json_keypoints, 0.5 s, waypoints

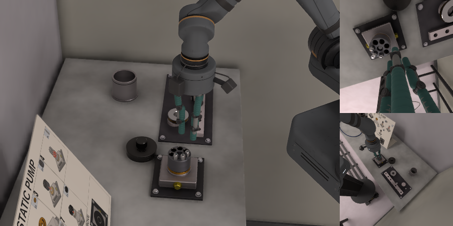R 317 334 982, -1 0 -100, 99 -16 -1, 26. Camera -591 926 1880, 68 -40 -62, -49 -87 3
{"arm": {"points": [318.7, 333.6, 1101.6, 294.3, 337.7, 981.9, 340.1, 330.2, 981.3]}}

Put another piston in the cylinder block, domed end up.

{"arm": {"points": [471.7, 214.7, 1068.2, 448.1, 212.7, 948.3, 494.4, 216.1, 948.1]}}
